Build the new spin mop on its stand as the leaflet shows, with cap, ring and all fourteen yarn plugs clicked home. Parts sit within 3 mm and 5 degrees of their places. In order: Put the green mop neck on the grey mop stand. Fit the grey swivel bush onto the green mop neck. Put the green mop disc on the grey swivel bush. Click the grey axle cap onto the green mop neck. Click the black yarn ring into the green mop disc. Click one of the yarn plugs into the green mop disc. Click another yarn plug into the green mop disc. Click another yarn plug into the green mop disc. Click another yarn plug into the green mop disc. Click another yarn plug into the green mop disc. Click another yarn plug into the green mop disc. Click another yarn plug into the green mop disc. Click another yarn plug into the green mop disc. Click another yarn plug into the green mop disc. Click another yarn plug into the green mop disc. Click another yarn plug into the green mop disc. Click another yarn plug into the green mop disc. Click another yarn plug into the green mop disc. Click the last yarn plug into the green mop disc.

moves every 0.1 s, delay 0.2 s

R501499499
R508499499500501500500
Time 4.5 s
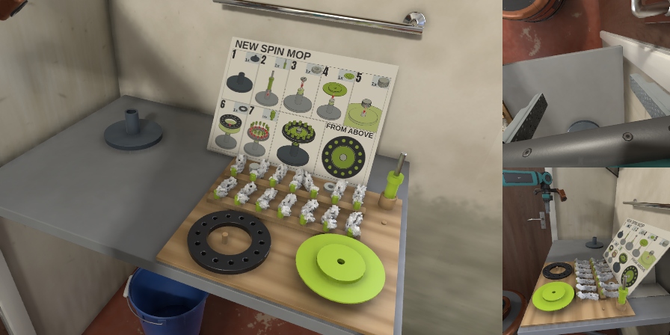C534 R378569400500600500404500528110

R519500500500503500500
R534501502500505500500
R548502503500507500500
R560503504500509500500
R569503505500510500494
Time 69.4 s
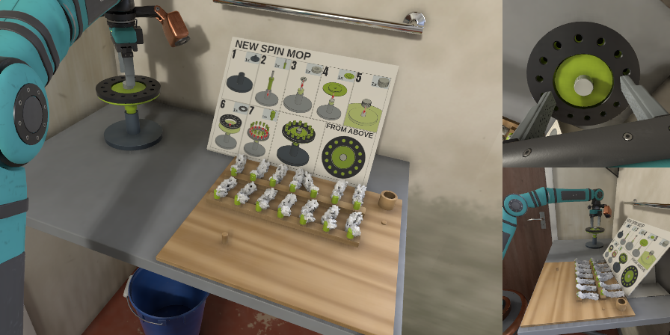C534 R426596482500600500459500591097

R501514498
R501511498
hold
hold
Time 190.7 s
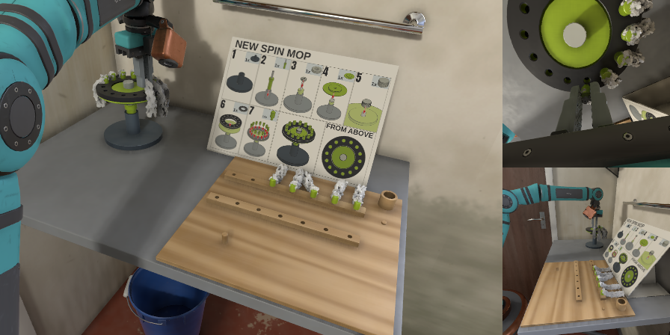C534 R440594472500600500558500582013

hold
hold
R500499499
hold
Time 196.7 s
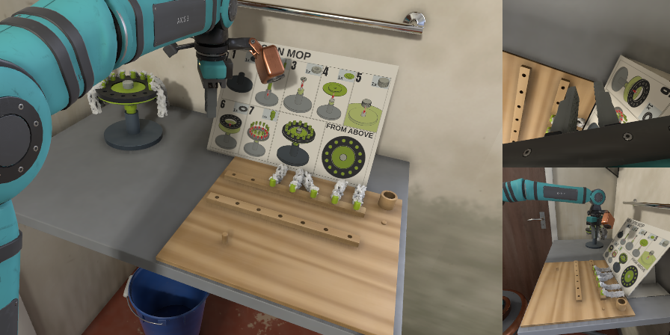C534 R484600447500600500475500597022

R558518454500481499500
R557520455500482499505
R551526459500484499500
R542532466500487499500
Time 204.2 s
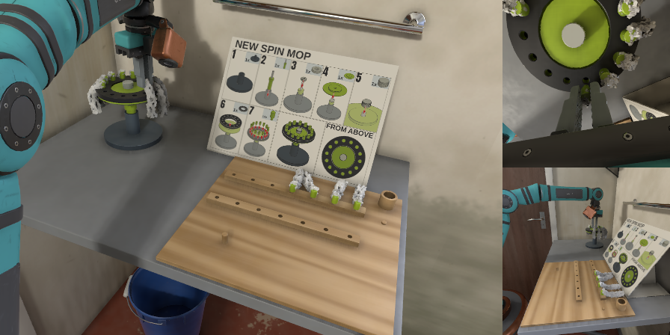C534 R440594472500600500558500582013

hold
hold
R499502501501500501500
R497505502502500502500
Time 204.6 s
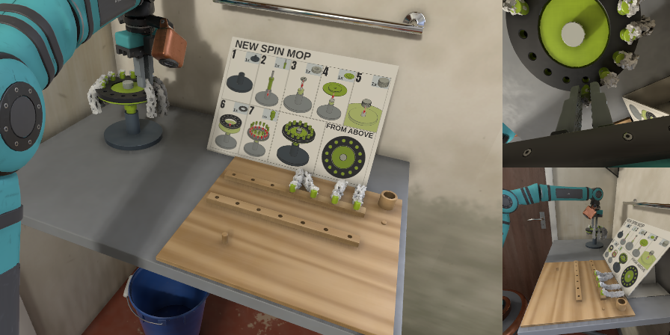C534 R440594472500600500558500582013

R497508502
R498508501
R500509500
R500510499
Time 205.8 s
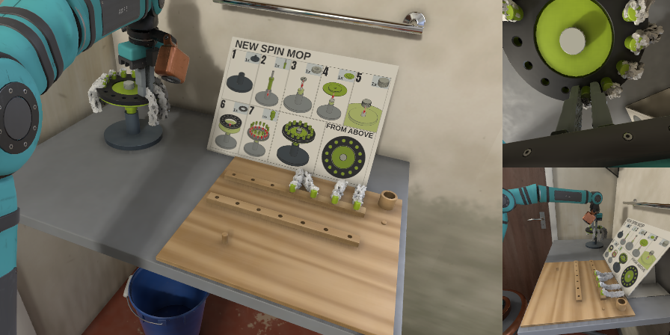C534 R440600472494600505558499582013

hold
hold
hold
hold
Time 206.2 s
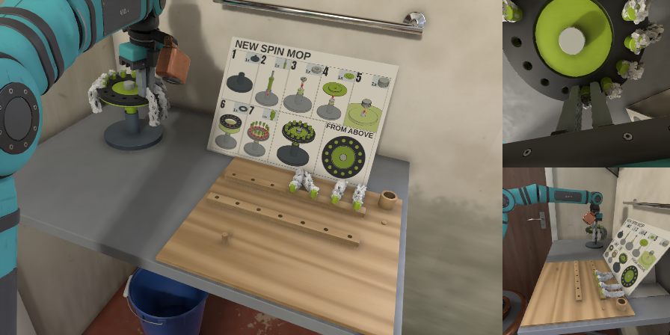C534 R440600472493600505558500582013

R500504500498499498500
R500499501497498497500
R500496504497493496500
R502495507497487496500
R503496509499481497500
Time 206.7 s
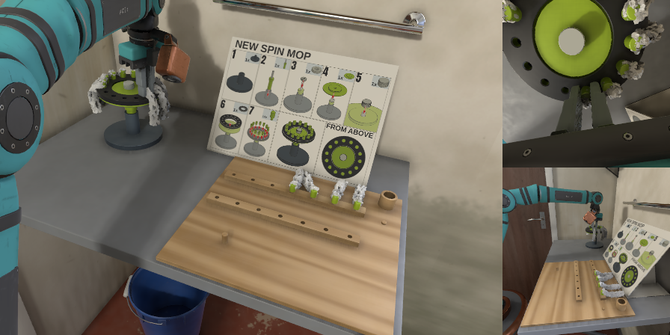C534 R440600472495600503557500582013

R504497510499478498500
R504497511500476499500
R504498511500476499500
R504498509501480500500
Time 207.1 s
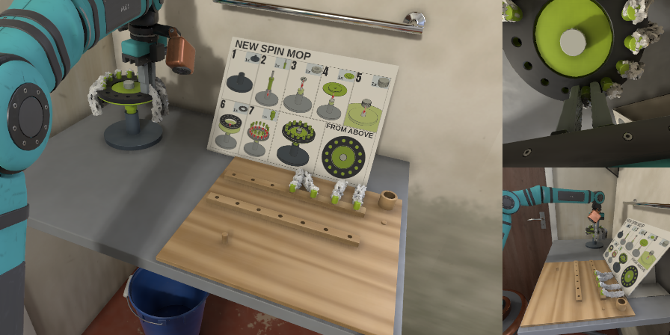C534 R440599475498600500541501591013

R503498507501484500500
hold
R501498502501495500510
R500498500500498500504
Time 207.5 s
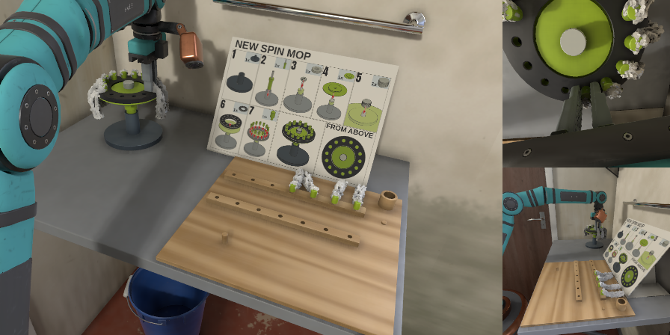C534 R441599478498600500521500598013

hold
hold
R501497499
R501490499
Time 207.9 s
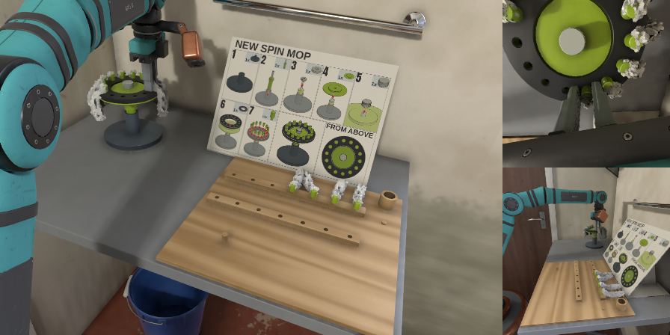C534 R441599479498600500518500598017

R503482498
R512476491500495500500
R523474483500490499500
R538480473501484499500
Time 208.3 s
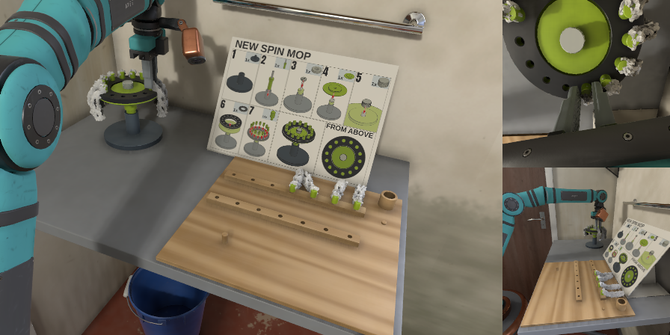C534 R442597479498600500518500598017

R548489466501479499500
R554499461500476499500
R557505459500475499500
R557509459500475499500
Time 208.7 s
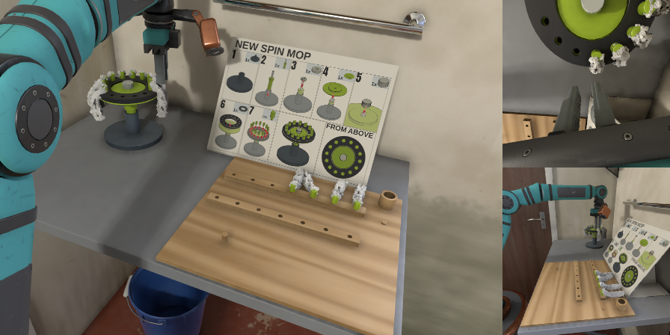C534 R452591471499600500501500600017

R557511459500474499500
R557513459500474499500
R557514459500474499500
R557514459500475500500
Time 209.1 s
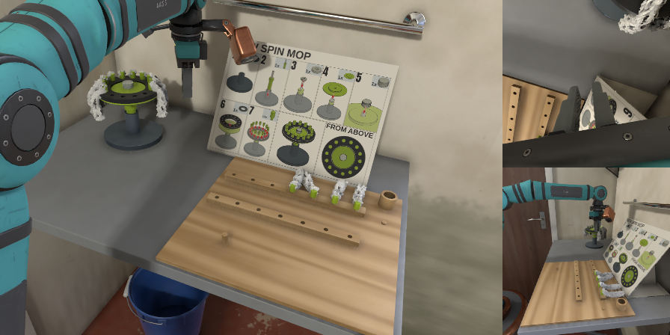C534 R469594459499600500475500597017

R556513458500475500505
R556513459500475500500
R556513458500474499500
R556514459501474499500
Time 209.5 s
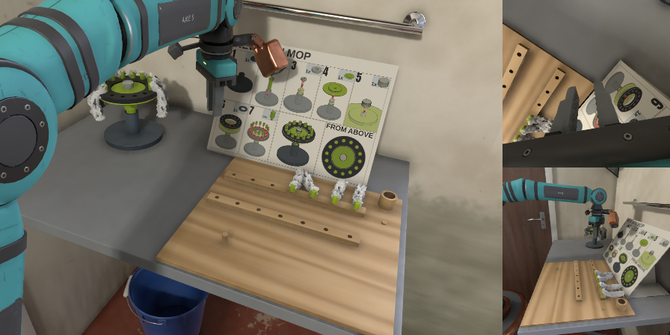C534 R486599447499600500450500587022

R556514459501474499500
R556514459500474500500
R556514459500474499504
R556514459500475499500
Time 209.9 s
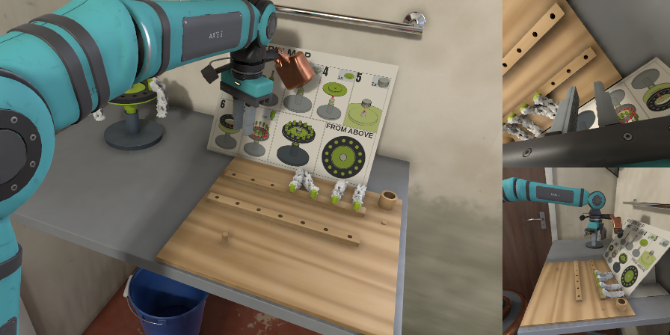C534 R503603435500600500428499570022

R555515460500475499507
R550521463500477500500
R542529469500481500500
R529532478500487500500
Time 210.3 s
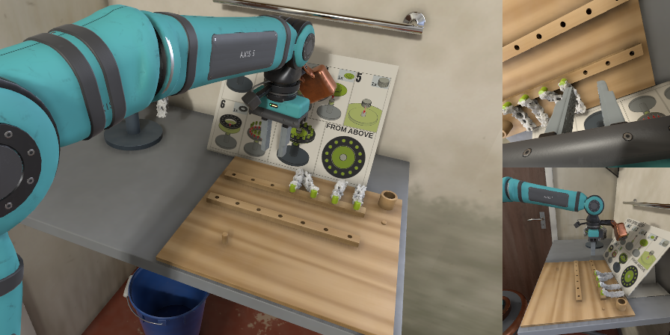C534 R520608423500600500412500548030

R516528487500492499500
R506519494
hold
hold
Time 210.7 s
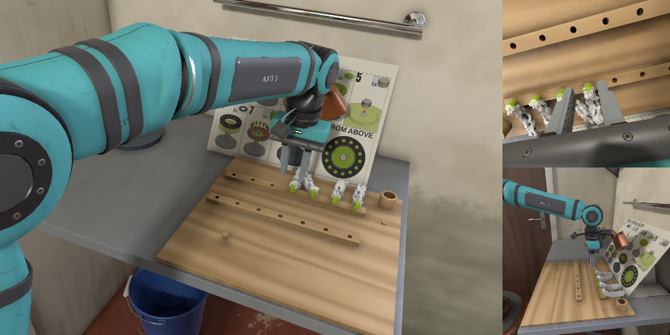C534 R529617416499600500406499535030

hold
R499499499
hold
hold
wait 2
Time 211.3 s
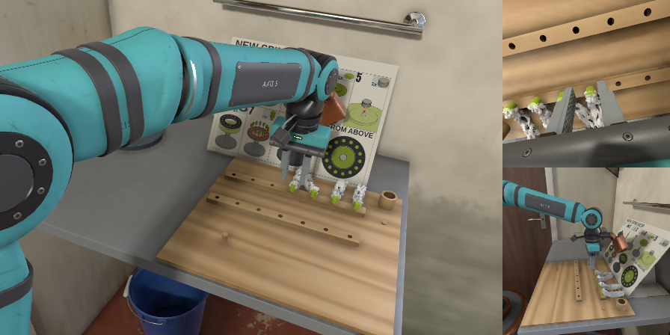C534 R529619416500600500406500534030

R498498500
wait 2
R498504499
R498511499
R498521499
R499527500500500500495
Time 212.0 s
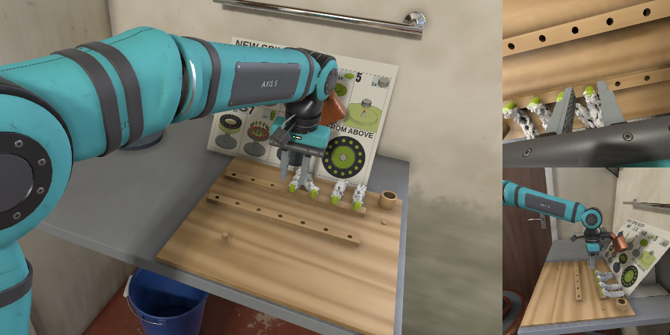C534 R529620416500600500406500534030

R501526505
R503520511500500500491
R504512515
R505505515
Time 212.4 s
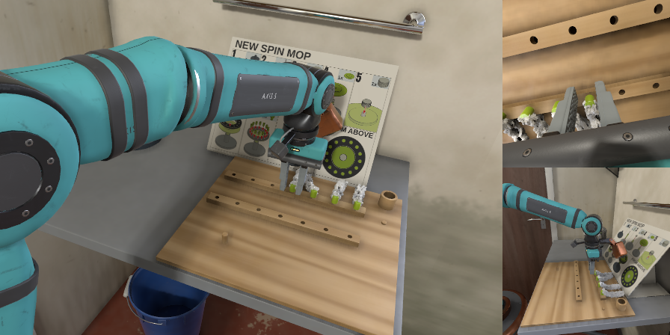C534 R529627416500600500406500534020

R503501511
hold
hold
hold
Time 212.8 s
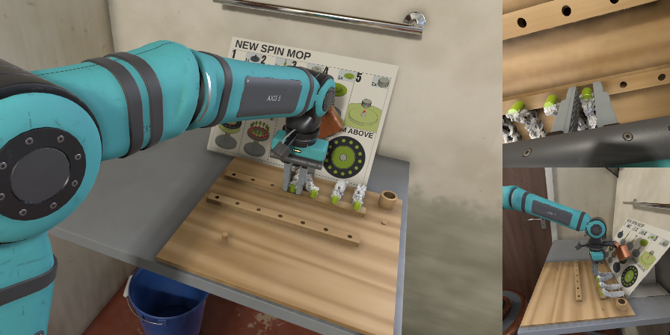C534 R531630421500600500406500534020

R499498500500500500480
hold
hold
hold
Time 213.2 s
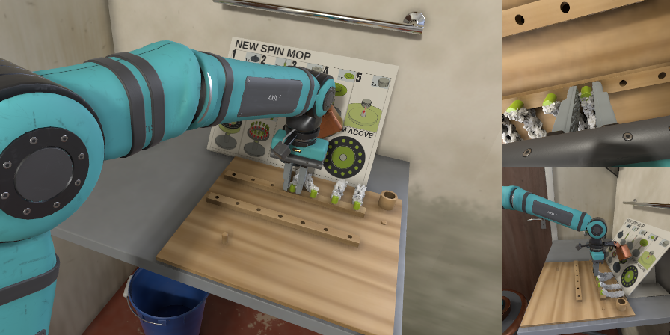C534 R531630421500600500406500534013

R499497499
R499490499
R499479499500502500500
R499465499500507500500
R499454499500514500500
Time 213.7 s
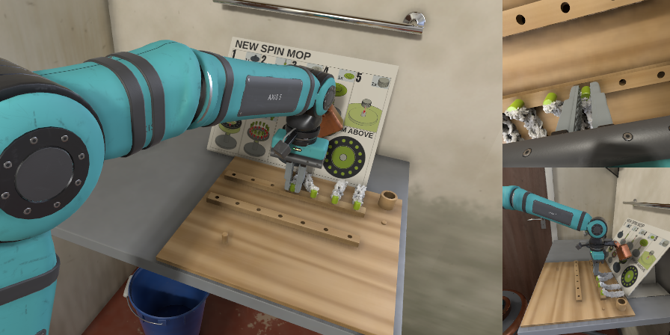C534 R531629421500600500406500534013

R499447500500520500500
R498445501500524500500
R493449503500526500500
R487454505500527499500
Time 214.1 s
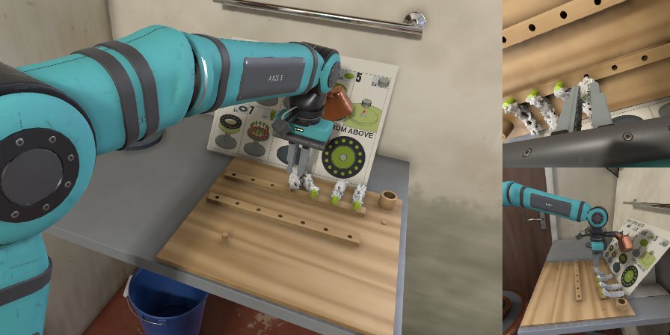C534 R531616421499600500412500547013

R479462509500527499500
R472469512500527499500
R466477516500527500500
R461483519500527500500
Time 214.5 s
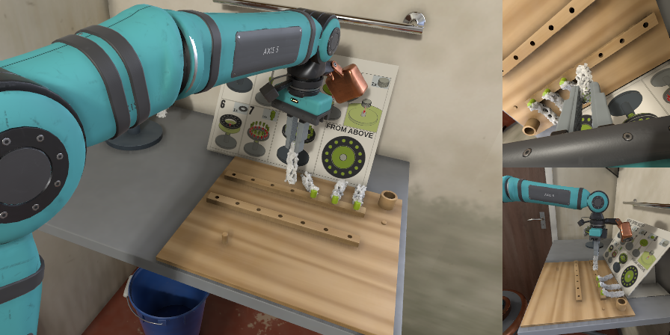C534 R527603423500600500428500570013

R456489521500527501500
R452492522500527501500
R450494524500527500500
R449495524500527500500
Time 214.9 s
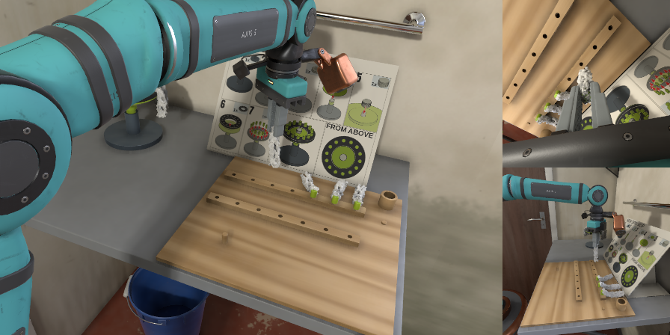C534 R516598429500600500451500587013

R449496525500527500500
R449496525500527500500
R448496525500527501500
R448496525500527501500
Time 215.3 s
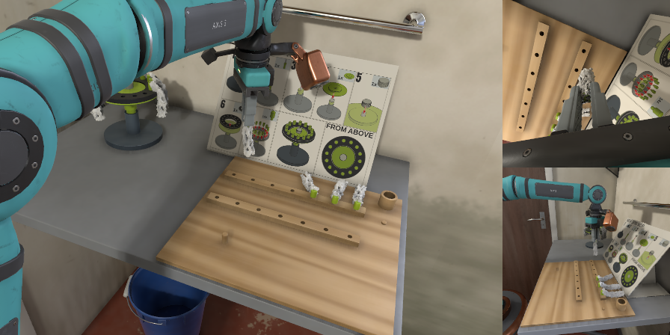C534 R501597437500600500478500597013

R449496524500527501500
R449496524500527500500
R449496524500527500500
R449496524500527500500
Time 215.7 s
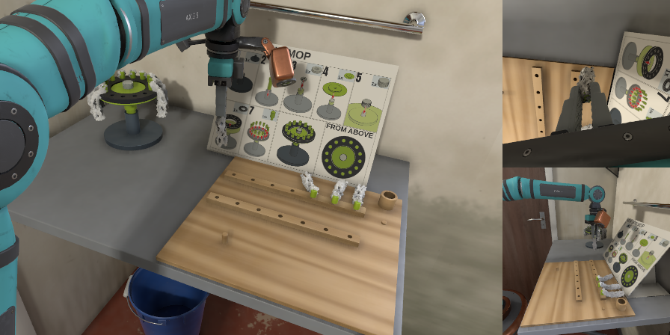C534 R486596445500600500506500600013

R448496525500527500500
R447496527500527501500
R446496528500524501500
R447496529501521501500
